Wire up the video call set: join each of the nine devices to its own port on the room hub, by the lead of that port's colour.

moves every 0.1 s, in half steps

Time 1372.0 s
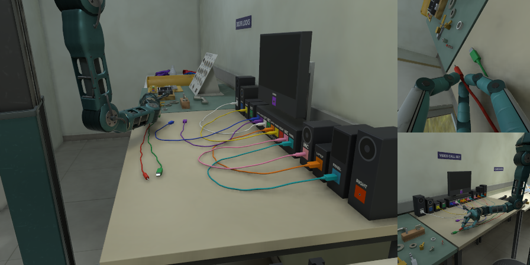C517 R442578585485548586508587452005t500484654i509505653m495503652e423554469

Rt500502499i498499499
Rm500500499
Ri497498498
Ri495497498
Ri494497497
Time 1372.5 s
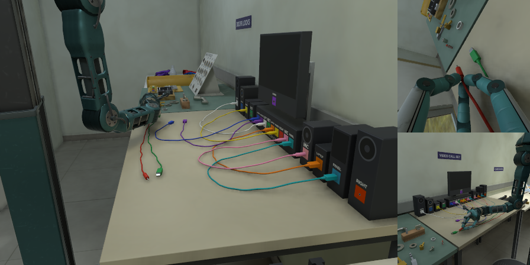C517 R442578585485548586508588452003t500485653i508504653m494503651e423554469

Rt500501500i494497497
hold
Rt500503499
Ri498499499
Rt500506498
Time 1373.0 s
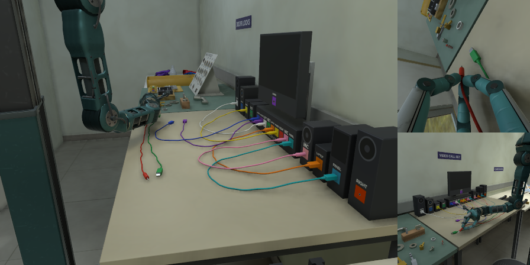C517 R442578585485548586508588452002t500486653i506503652m494503651e423554469

Rt500508497i499500500
Rt500510497i501501501
Rt500510496i502501501
Rt500510496
Rt500508496i500500499m503498499
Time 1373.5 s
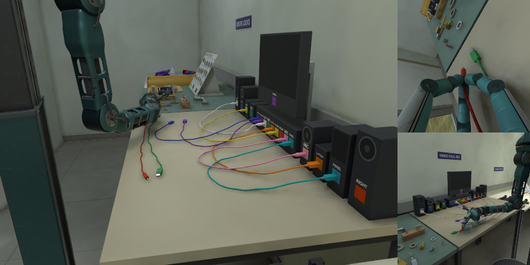C517 R442578585485548586508588452002t500490652i509505654m493504652e423554469

hold
hold
hold
hold
Rt500498500i496498499m500500501
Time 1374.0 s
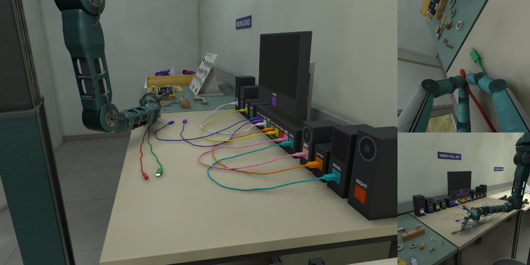C517 R442578585485548586508588452002t500493651i511506654m493504652e423554469

Rt500496500i493496497
Rt500495500i491495497
Rt500496500i490494496m501499499
Rt500499499i491495495m502499497
Rt500504498i494497496
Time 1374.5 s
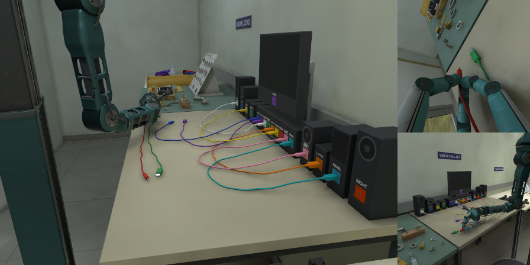C517 R442578585485548586508588452000t500487651i502501650m492505653e423554469

Rt500510498i500500499m503498497
Rt500505501i506503503m501499500
Rt500504501
Rt500501500m504498500
Rt500500499m506496499
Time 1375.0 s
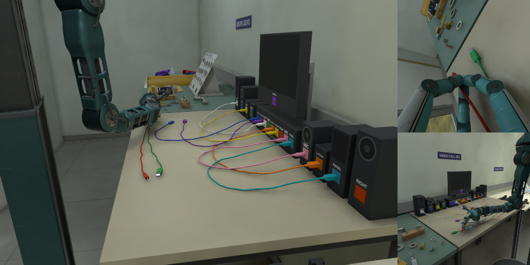C517 R442578585485548586508588452002t500490652i507504653m491505654e423554469

Rm508495497
Rt500501498m505497497
Rm501499498
Rt500499500m499501499
Rt500498501
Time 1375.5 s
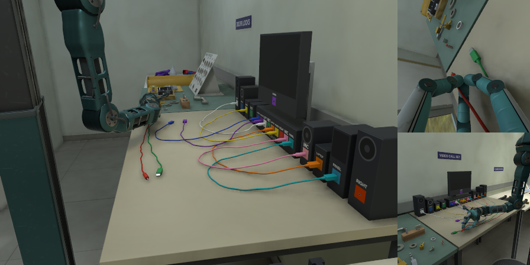C517 R442578585485548586508588452002t500490651i508505653m493504652e423554469

hold
Rt500498501
hold
hold
R498506501498498510500
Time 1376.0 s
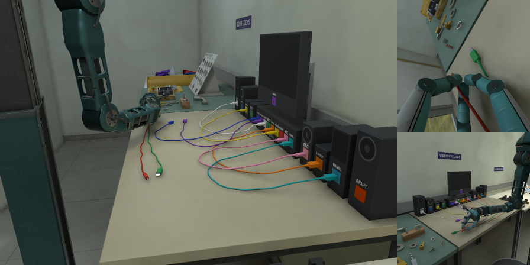C517 R442578585485548586508587452003t500488652i508505653m493504652e423554469

R496510500496498518500
R496512500495498521500
R496514500494498519500
R496514500494498519500
R495514498495498521500
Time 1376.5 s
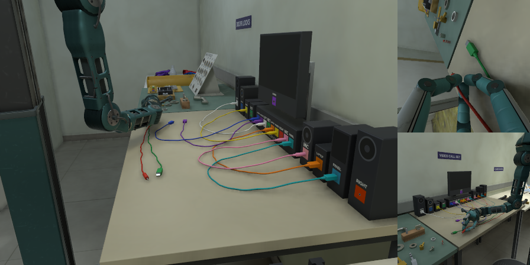C517 R440581585474549583493585448003t500488652i508505653m493504652e424554471

R495514498495498521500
R497512499494498519500
R497510499496498511500
hold
hold
